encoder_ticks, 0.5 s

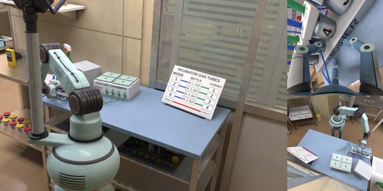R joints -49 60 81 -85 54 -44, 562 365 33, 76 -31 -57, -53 21 -82, 60, tips 0 -37 147, 35 11 146, -35 19 147. Torso joints 314. Base. Camera -1170 -393 897, 90 10 -42, 14 -99 5
1496,2735,2970,1084,2665,1546,60,0,-37,147,35,11,146,-35,19,147,314,0,0,2048

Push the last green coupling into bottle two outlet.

1516,2708,2970,1155,2607,1468,58,0,-37,146,32,18,146,-32,19,147,313,0,0,2048
